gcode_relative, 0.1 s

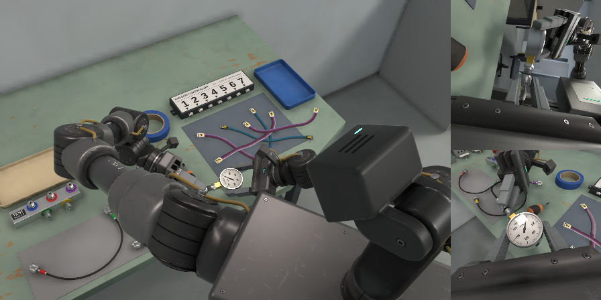R 438 318 98, -17 82 -55, 94 29 15, 62. L 381 384 94, -4 -98 -20, -16 -19 97, 19. Camera -242 99 1124, 58 21 -78, 41 -91 6

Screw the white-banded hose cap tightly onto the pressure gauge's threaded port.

T1 G91 G1 X0.0 Y0.0 Z0.0 A0.0 B0.0 C0.0 S52.0
T2 G91 G1 X1.6 Y-1.2 Z0.3 A0.0 B0.0 C0.0 S0.5
